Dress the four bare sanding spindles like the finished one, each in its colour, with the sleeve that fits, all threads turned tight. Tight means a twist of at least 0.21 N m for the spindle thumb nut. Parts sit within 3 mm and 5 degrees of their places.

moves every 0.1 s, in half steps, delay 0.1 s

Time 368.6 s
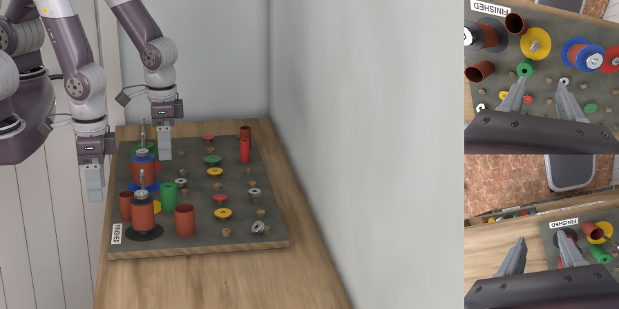C523 R426662583501600500490500600055e398542594 L455666635499600501490498600053e413560666

L503556463
L500542484
L498522496
hold
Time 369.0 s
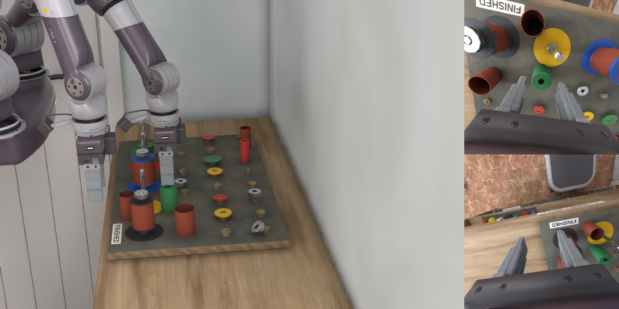C523 R426662583501600500490500600055e398541594 L456677628499600501490499600053e417570658

hold
hold
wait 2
R497498505 L499498502
hold
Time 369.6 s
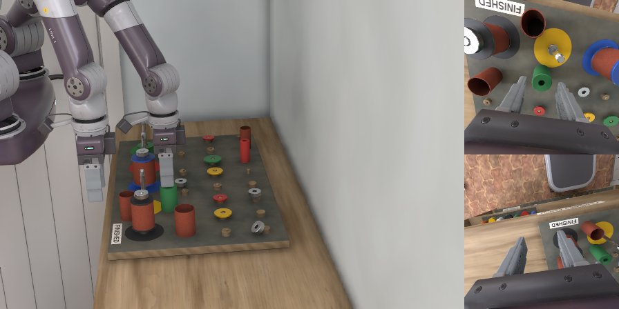C523 R426662583500600500490500600055e398542594 L456677628500600501491499600053e417570658

hold
R498498503
hold
hold
L499518502
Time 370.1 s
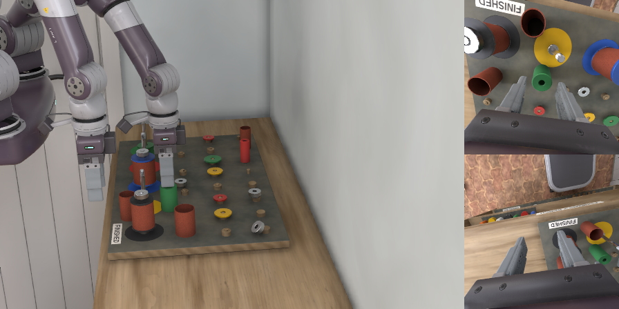C523 R426662583500600500490500600055e398541595 L456677628500600500490499600053e417570658

L499536502
L499546502
L499542502
L496532502
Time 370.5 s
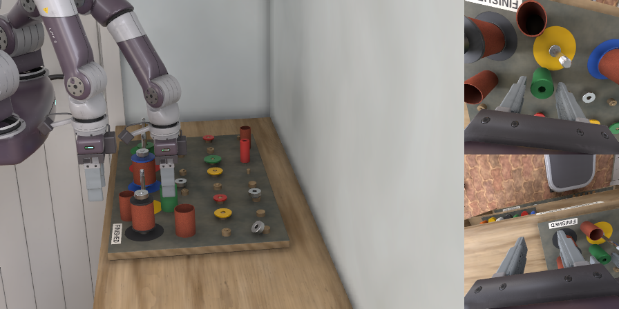C523 R426662583500600500490500600055e398541595 L456685628499600501490499600053e419575657

L496518502
hold
hold
L499498502500500500480
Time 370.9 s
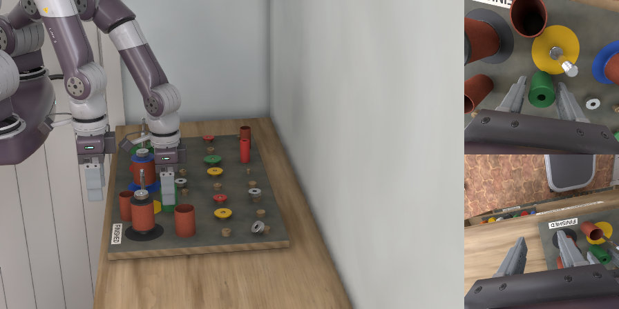C523 R426662583501600500490500600055e398541595 L456688628500600501490499600053e420578656

hold
hold
hold
L497494501
L498472503
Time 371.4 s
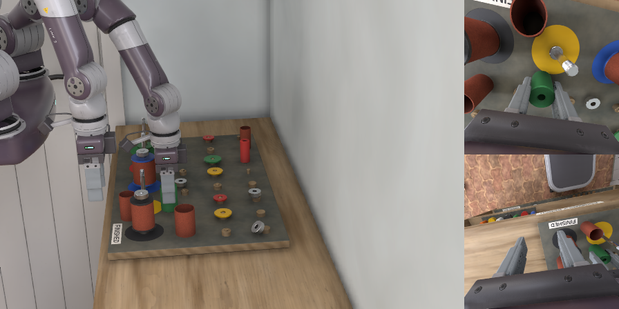C523 R426662583500600500490500600055e398541595 L456688628499600501490499600038e420579656

L496446507
L492422521
L487412539
L484416560
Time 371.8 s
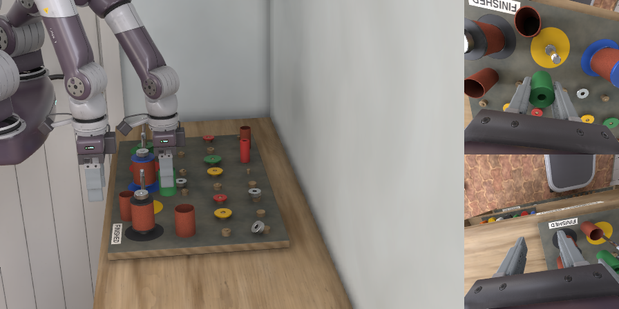C523 R426662583500600500490500600055e398541595 L456677631500600500491500600038e417571659

L478428577
L475444590
L471458597
L471472601
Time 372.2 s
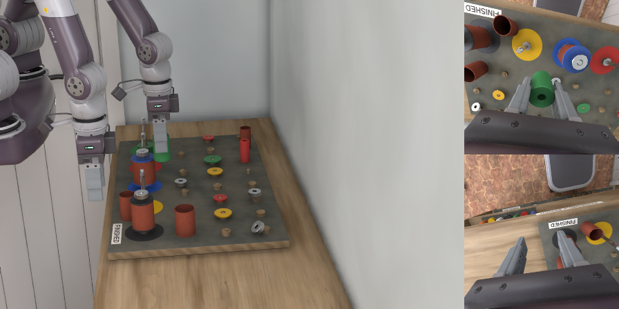C523 R426662583500600500490500600055e398541595 L452663646500600500491500600038e411556670

L469480605
L470488607
L471492606
L470496607
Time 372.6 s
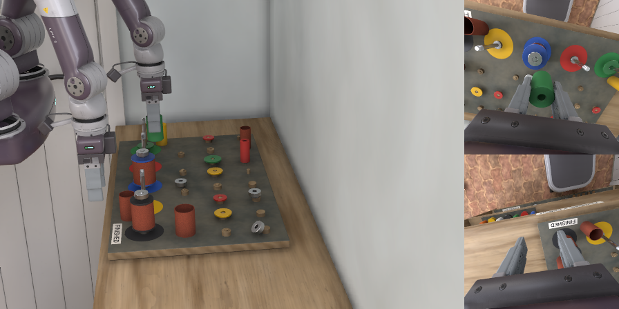C523 R426662583500600500490500600055e398541595 L447660665500600500490500600038e406548682

L468498606
L468498606
L471498606
L470500607
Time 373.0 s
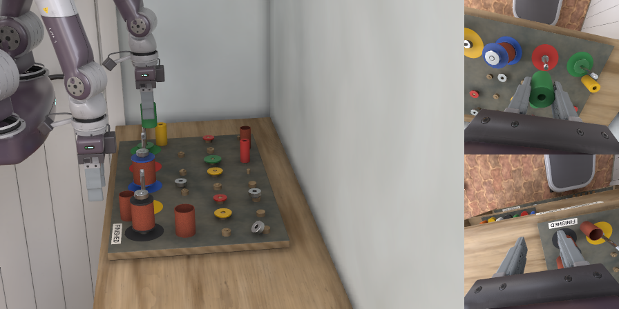C523 R426662583500600500490500600055e398541595 L440659689500600499490501600038e403544693

L471500606
L473502598
L476506581
L482510559
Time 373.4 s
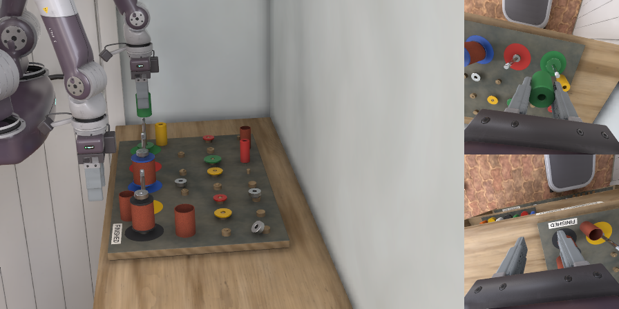C523 R426662584501600500490500600055e398541595 L435660709499600499490501600038e400542704

R498500499 L489512535
L494508518
hold
hold
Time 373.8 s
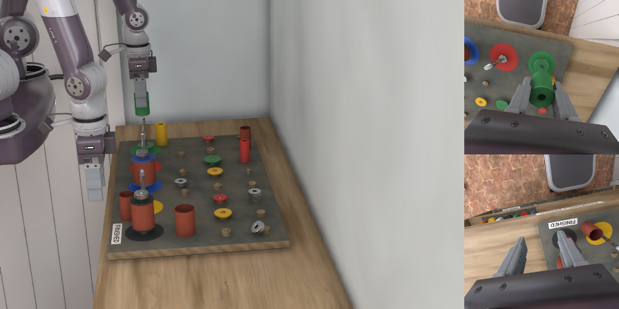C523 R426662584500600500490500600055e399542594 L433662716499600500491500600038e400543708

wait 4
L498498499
hold
hold
hold
L498504499
L498510499
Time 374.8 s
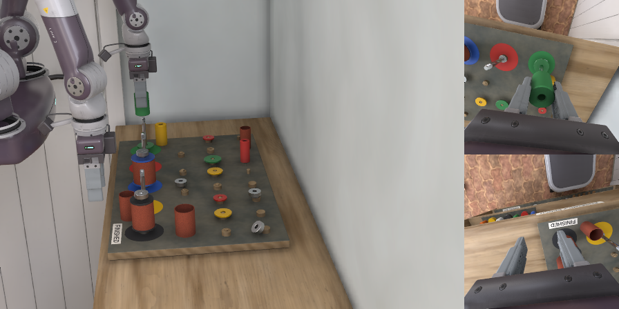C523 R426662583500600500490500600055e399542595 L433662716499600500490500600038e400543708

L500512500
L500510500
L498510499
L498514499
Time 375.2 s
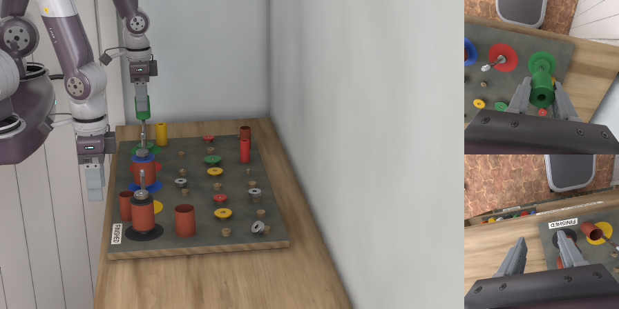C523 R426662583500600500490500600055e398542595 L434664715499600500490500600038e402545709

L497528501
L497544501
L498552499
L498552499
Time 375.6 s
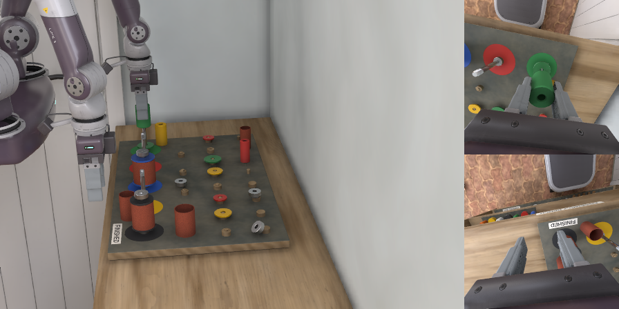C523 R426662583501600500490500600055e398542595 L433670715499600500491500600038e407549710

L498552499
L498550499
L498534499
L498516499
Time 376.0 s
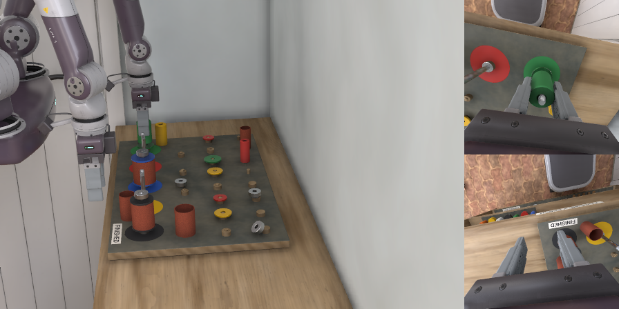C523 R426662584501600500490500600055e398542595 L433683715499600500490500600038e414557711

L498506499
hold
hold
R523498509 L498498499500500500510
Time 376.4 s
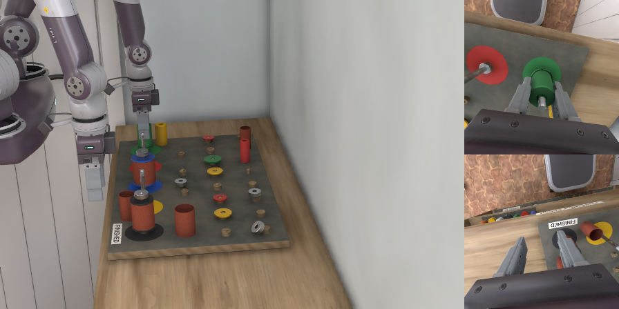C523 R426662584501600500490500600055e399542595 L433684715499600500491500600038e416559712

R549498519500500500503 L498494499
R576498528 L498470499
R591500534 L496444502
R600500540 L482420508
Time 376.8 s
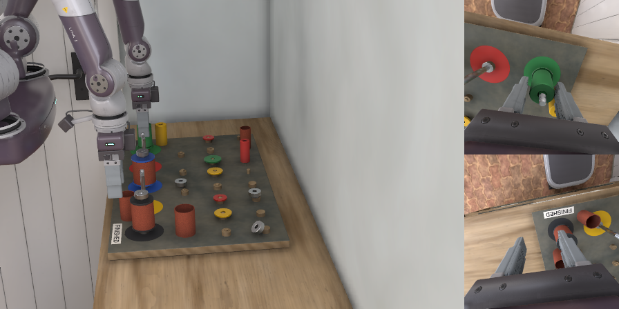C523 R435662587500600500490500600058e404543596 L433682715499600500491500600048e414557711

R600504542 L460412516
R599514541 L434426531
R592528537 L411452541e426454515
R573546529 L398474547e434468522
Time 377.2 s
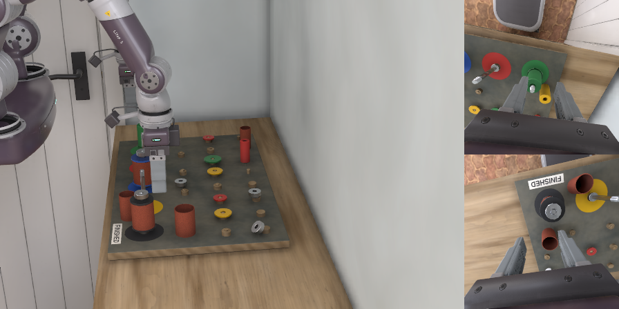C523 R459664596499600500490500600058e417549600 L424665720500600500491500600048e400544711

R551556520 L396488548502500501500e440478523
R526552511 L390494549e442486524
R510536503 L391496548e444490525
R502518501 L396498544e448494525
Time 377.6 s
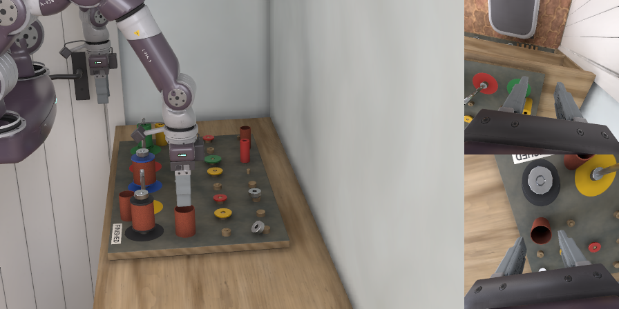C523 R469675600500600500490500600058e428560602 L403662730501600499491501600048e386539716

L408500539e456498523
L431500531502500504500e468500519
L454500519e481498510
L476498509e491498504
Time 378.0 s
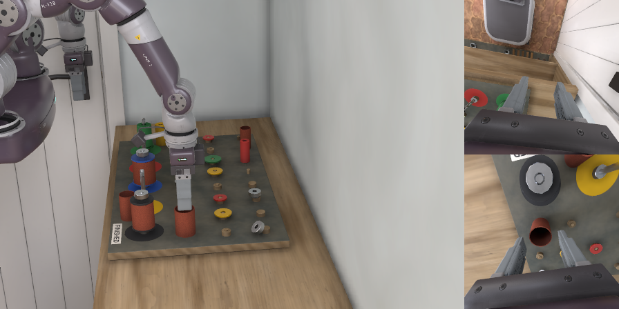C523 R469676600500600500490500600058e429561602 L387662737500600500490500600048e377538720

hold
hold
hold
hold
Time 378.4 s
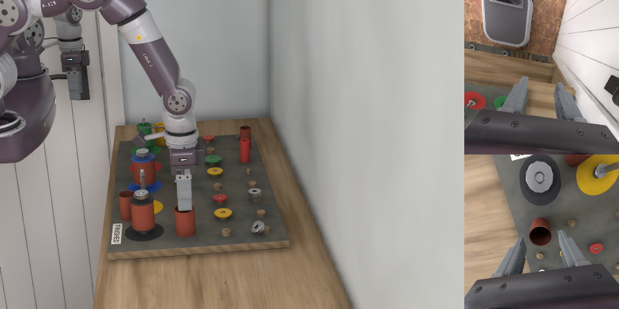C523 R469676600500600500490500600058e429561602 L386662737499600500491500600048e376538721

L497500501
R498498496
hold
hold
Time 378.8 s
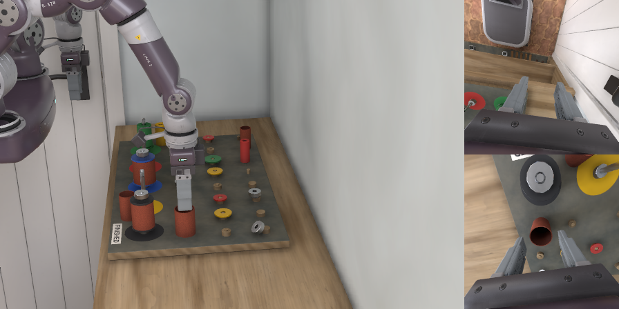C523 R469676600500600500490500600058e429561602 L386662738499600500491500600048e376538721

hold
R497518501
R497538498
R497548498
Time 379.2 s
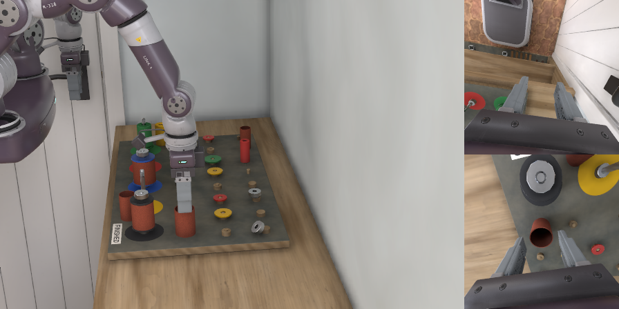C523 R468679600500600500490500600058e430562602 L386662738499600500491500600048e376538721

R498542499
R497530501
R498518499
hold
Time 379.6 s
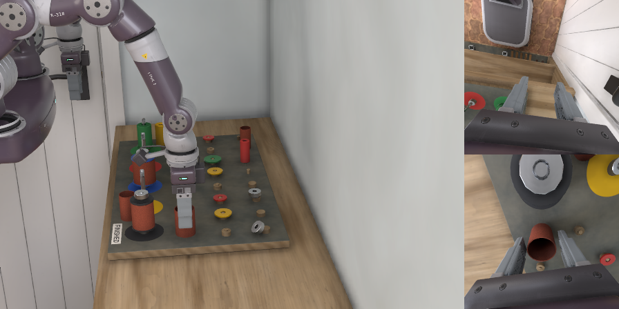C523 R468686599500600500490500600058e434569602 L386662738499600500491500600048e376538721

hold
hold
R497498501500500500481
hold
hold
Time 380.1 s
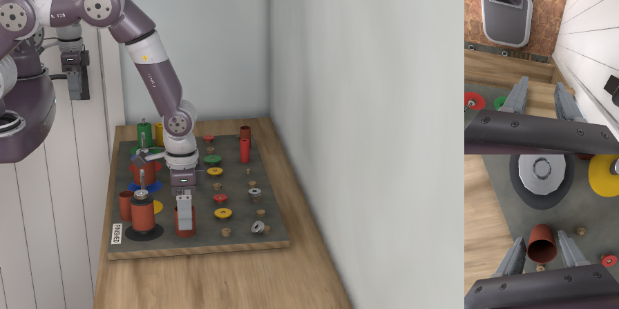C523 R468687599500600500490500600057e434569601 L386662738499600500491500600048e376538721

hold
R497484501
R498458503500500500496
R494434515
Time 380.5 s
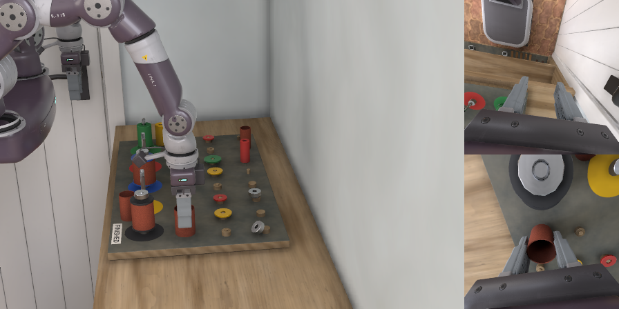C523 R468686600500600500490500600043e434568602 L386662738499600500491500600048e376538721

R487416534
R480416558
R476428576
R474442592
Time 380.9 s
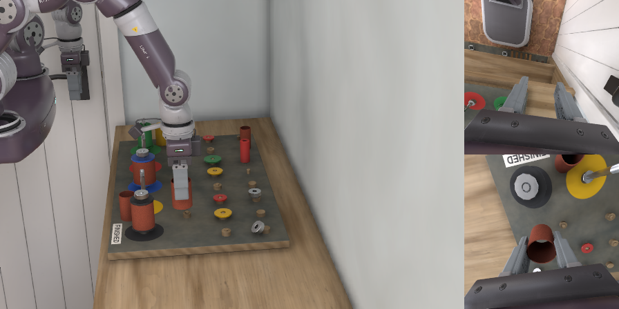C523 R466671606501600500490500600043e426557606 L386662738499600500491500600048e376538721

R469456600
R467468604
R467478604
R466484605
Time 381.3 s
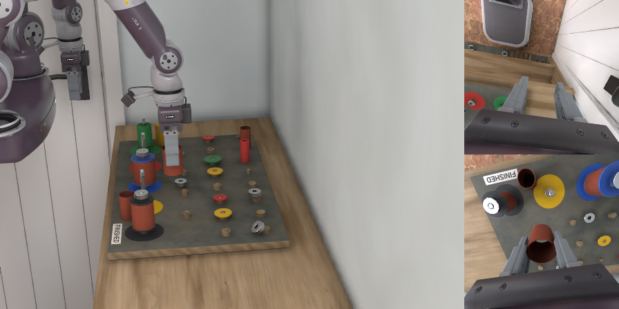C523 R461662627501600499490501600043e418550617 L386662738499600500491500600048e376538721

R465488607
R466490610
R467494608
R467498608
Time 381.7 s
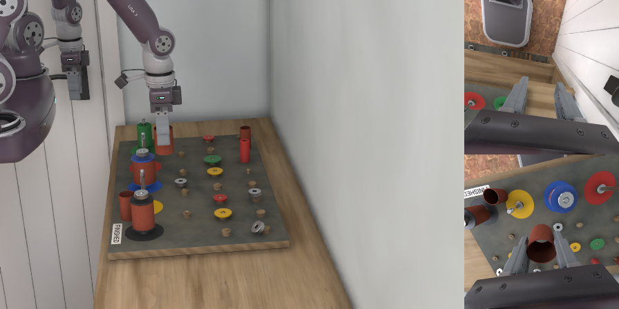C523 R454659649500600499490501600043e413549628 L386662738499600500491500600048e376538721

R465500607
R466500610
R467500608
R467500608
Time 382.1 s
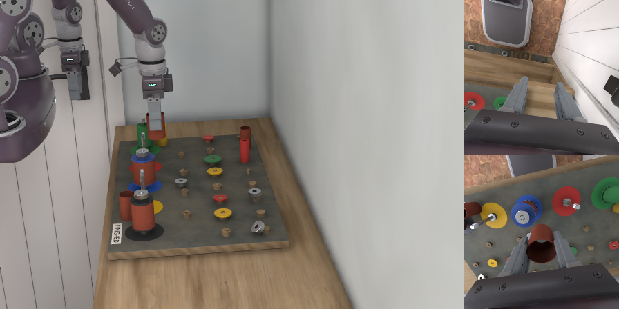C523 R447659672500600500490500600043e410552640 L386662738499600500491500600048e376538721

R465500607
R465500607
R468500606
R470500603
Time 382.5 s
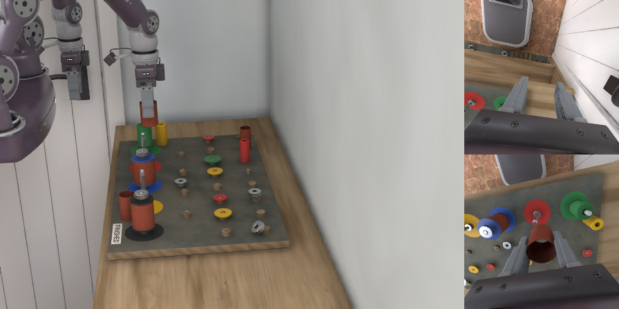C523 R441659694500600500490500600043e407558652 L386662738499600500491500600048e376538721

R471504594
R476508574
R483514548
R492512525501500498500
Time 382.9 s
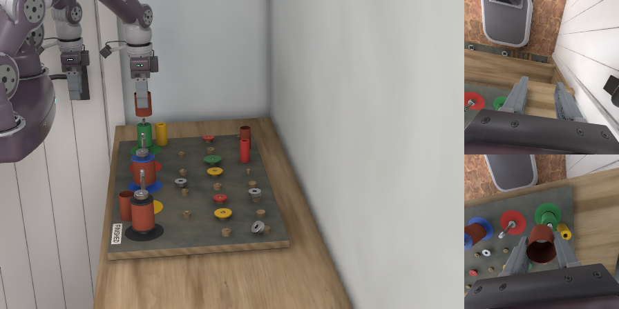C523 R435660713500600500490500600043e405566662 L386662738499600500491500600048e376538721

hold
hold
hold
hold
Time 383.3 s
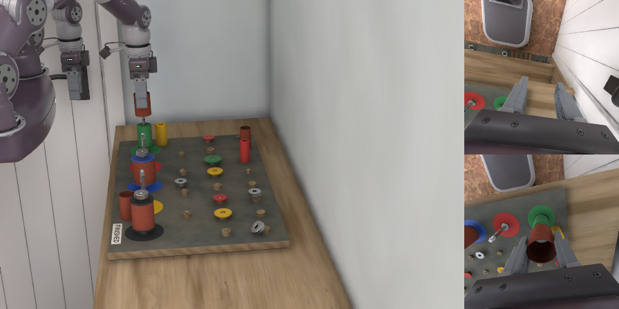C523 R434661717500600500490500600043e405569665 L386662738499600500491500600048e376538721

hold
R499500497
hold
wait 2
R499512497
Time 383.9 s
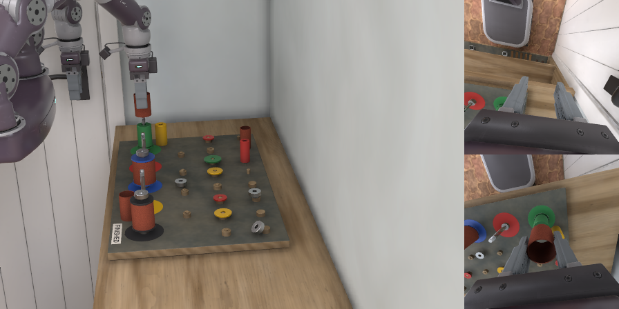C523 R434662717500600500490500600043e405569665 L386662738499600500491500600048e376538721

R498528496
R498530496
R498522499
R498514499
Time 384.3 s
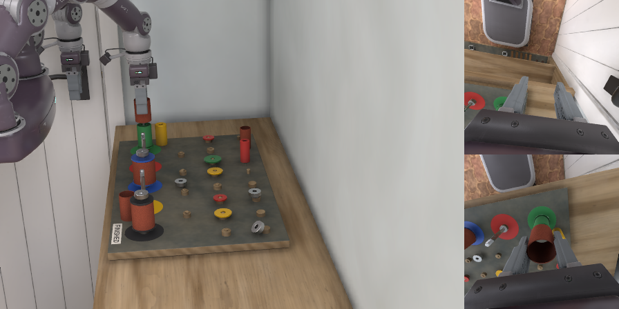C523 R434665716500600500490500600043e405571666 L386662738499600500491500600048e376538721

R499512497
R499510497
R499514497
R499530497
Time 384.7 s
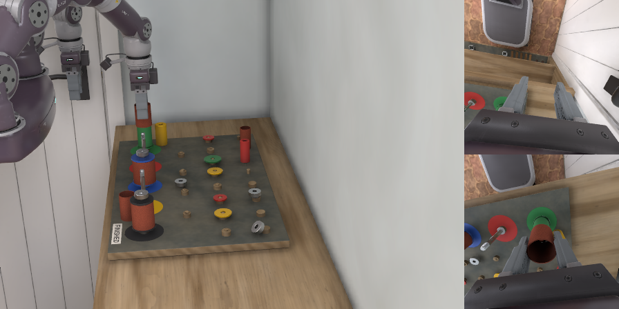C523 R434669717500600500490500600043e406573666 L386662738499600500491500600048e376538721

R499546497
R498556499
R498552499
R498536499503500499500
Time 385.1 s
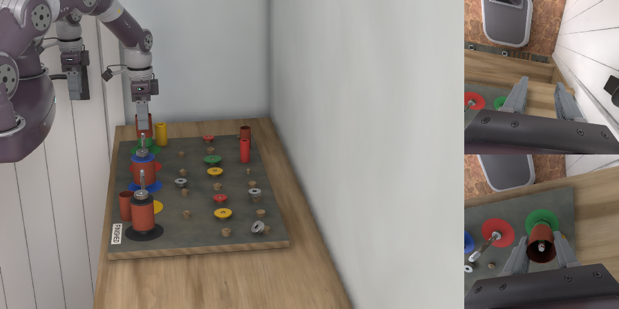C523 R434678716500600500490500600043e407579668 L386662738499600500491500600048e376538721

R499520497
hold
hold
hold
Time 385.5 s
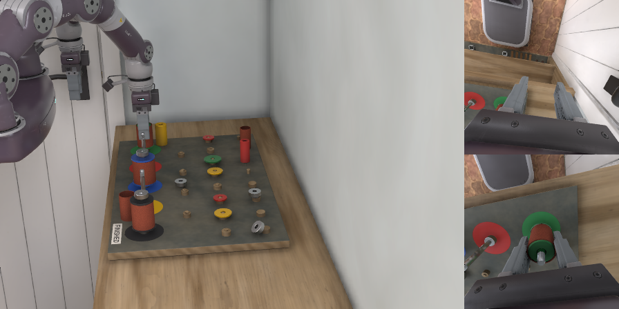C523 R434683717500600501490499600043e407582669 L386662738499600500491500600048e376538721

R499500497500500500510
R499500497500500500509
hold
R498498499
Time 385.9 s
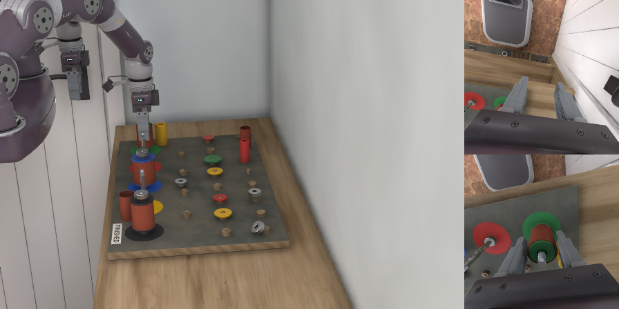C523 R434684716500600501490499600052e407582669 L386662738499600500491500600048e376538721

R498494499
R498472499
R499446497
R498420496
R497406489
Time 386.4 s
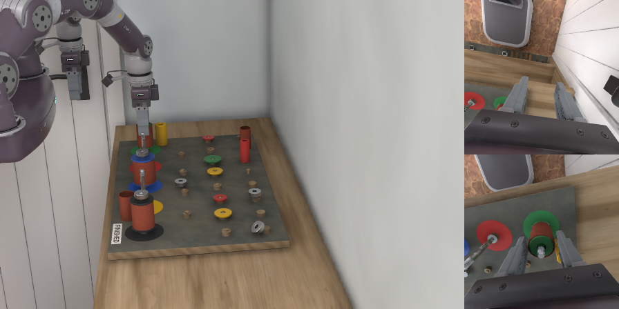C523 R434680717501600501490499600052e407579668 L386662738499600500491500600048e376538721

R497420457
R496448419
R494474395
R494488390 L503498495
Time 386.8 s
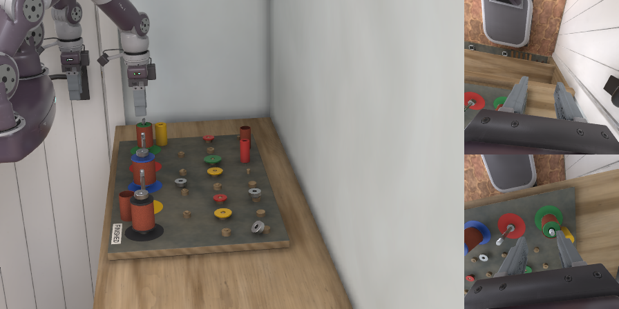C523 R434663708501600501490499600052e405564660 L386662738499600500491500600048e376538721

R495496389 L525498485
R494498390 L551498472500500500512
R496500387 L579498460
R498500388 L595498451499500497500
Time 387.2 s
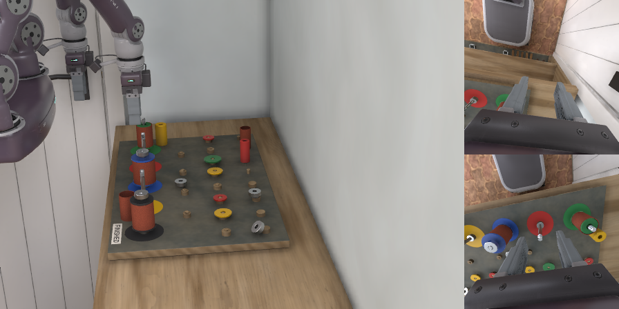C523 R433662686501600502490498600052e404554648 L391662735499600500491500600058e379538719

R498500388 L604498445
R495500389497500501500 L605498443
R494498388 L607498444
R495498389 L607498444
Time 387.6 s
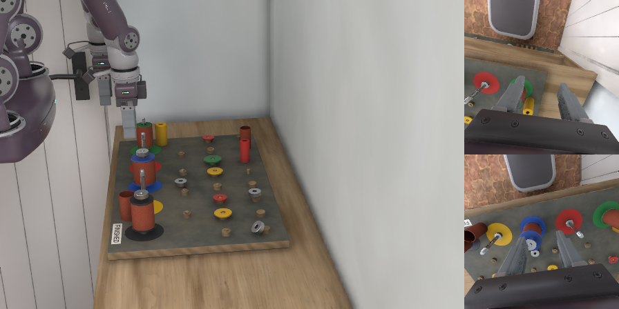C523 R433662663501600501490499600052e403548635 L411662725499600501490499600060e390539713

R495500389 L606498446
R495500389 L607500444
R494500390 L604502445
R495500393 L605504448
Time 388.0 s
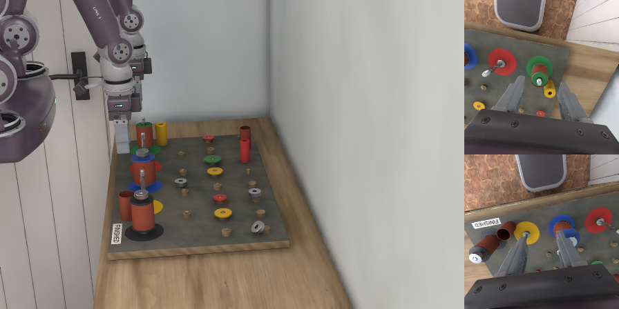C523 R432662643501600501490499600052e402544623 L430663716499600501490499600060e401543707

R493500401 L605508448
R492500414 L605516448
R495498437 L602524448
R496498459 L600532452
